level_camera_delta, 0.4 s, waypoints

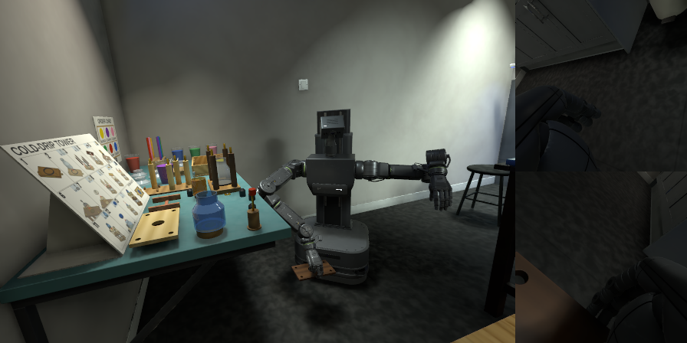R 229 754 958, 1 100 -3, 22 -3 -97, 23, tips 13 14 104, 20 50 105, 5 50 105, -8 34 48, -18 34 44. L 706 410 909, 0 100 0, 39 0 92, 81, tips 13 10 103, 18 -89 104, 3 -90 105, -11 -90 102, -24 -88 86. Base. Camera 1032, -2 24 97, 100 7 0

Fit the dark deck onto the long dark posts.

R500394500500500500485t501525494i498489496m499490496r500501499l500501499 L499395500500500500500 B500500500
